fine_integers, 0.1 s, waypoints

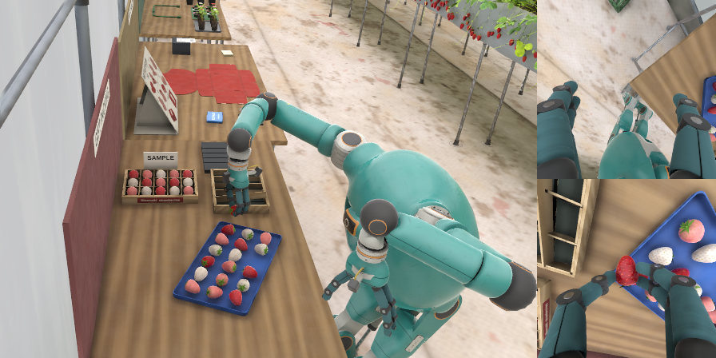R 451 -233 80, -1 0 -100, -22 98 0, 26, tips 0 -23 146, 12 20 146, -12 21 147. L 376 412 226, 0 0 -100, 59 -81 0, 126, tips 0 75 145, 12 -74 147, -12 -74 147. Camera 905 1157 1027, -32 -81 -50, -94 32 8
45138,-23294,7992,3494,-31168,-41,2586,0,-2256,14567,1151,2019,14628,-1152,2062,14741,37637,41230,22589,29800,9789,-13,12610,0,7514,14545,1151,-7404,14655,-1152,-7404,14655

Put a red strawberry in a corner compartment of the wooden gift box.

45401,-31412,8090,-2478,-31229,44,1163,0,-2032,14498,1151,1962,14660,-1152,1748,14659,37634,41142,22528,29842,9763,-19,12610,0,7514,14544,1152,-7404,14655,-1151,-7404,14655
